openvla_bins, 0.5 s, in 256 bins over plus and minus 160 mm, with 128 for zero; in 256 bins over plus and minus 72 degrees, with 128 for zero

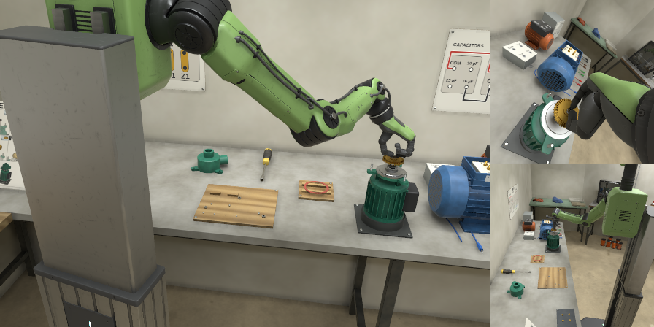R 436 -15 1251, -2 89 45, 99 9 -13, 0, tips 16 34 107, 19 54 109, 7 45 74, -10 41 66. Base. Camera 767, 2 -89 -46

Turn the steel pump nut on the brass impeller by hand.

128 128 128 128 128 128 4 120 128 128 135 128 128 128 128 128 128 128 128 128 128 128
